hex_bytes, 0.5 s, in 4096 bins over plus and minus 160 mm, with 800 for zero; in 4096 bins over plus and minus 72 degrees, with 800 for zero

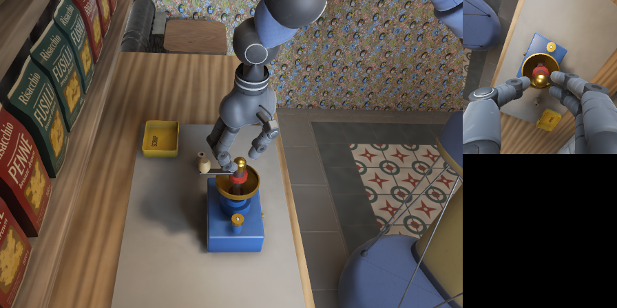R 63 583 559, 0 100 0, -90 0 -44, 35, tips 0 -29 176, 15 29 178, -15 29 178. Camera 843, 5 72 69, 100 -7 0

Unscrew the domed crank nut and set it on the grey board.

7FA7FE8E4800800800DC480082E7F98007D87FB8007D87FB
